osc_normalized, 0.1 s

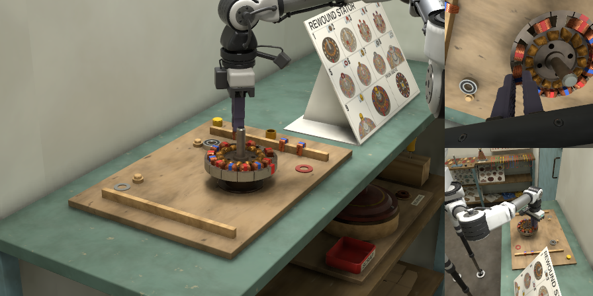R 674 -41 120, 0 0 -100, -62 78 0, 11. Base. Camera -21 1125 656, 49 -78 -40, -85 -53 0

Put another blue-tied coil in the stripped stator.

[0.003, 0.001, -0.016, 0.000, 0.000, -0.008, 1.00, 0.000, 0.000, 0.000]
